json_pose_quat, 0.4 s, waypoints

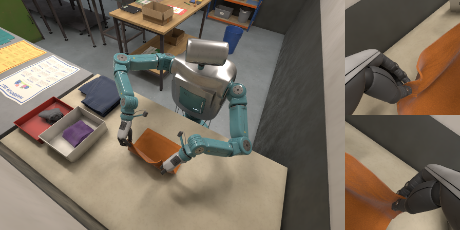R 667 -102 899, 7 23 -97, 99 12 11, 0, tips 16 40 126, 23 52 126, 5 48 125. L 652 126 888, 1 -26 -97, -98 20 -6, 1, tips 16 -41 123, 22 -58 125, 4 -57 125. Base. Camera 907 268 1684, -54 -29 -79, -55 83 7
{"right": {"position": [0.667, -0.102, 0.899], "rotation": [0.049, -0.652, -0.748, -0.114], "gripper": 0.000, "thumb": [0.016, 0.040, 0.126], "index": [0.023, 0.052, 0.126], "middle": [0.005, 0.048, 0.125]}, "left": {"position": [0.652, 0.126, 0.888], "rotation": [0.080, 0.625, -0.770, 0.103], "gripper": 0.001, "thumb": [0.016, -0.041, 0.123], "index": [0.022, -0.058, 0.125], "middle": [0.004, -0.057, 0.125]}, "base": [0.000, 0.000, 0.000]}

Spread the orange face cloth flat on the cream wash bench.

{"right": {"position": [0.632, -0.102, 0.907], "rotation": [0.021, -0.635, -0.760, -0.136], "thumb": [0.018, 0.068, 0.114], "index": [0.019, 0.033, 0.118], "middle": [0.005, 0.040, 0.121]}, "left": {"position": [0.620, 0.126, 0.894], "rotation": [0.054, 0.584, -0.803, 0.104], "gripper": 0.000, "thumb": [0.018, -0.060, 0.115], "index": [0.020, -0.043, 0.120], "middle": [0.005, -0.050, 0.122]}}
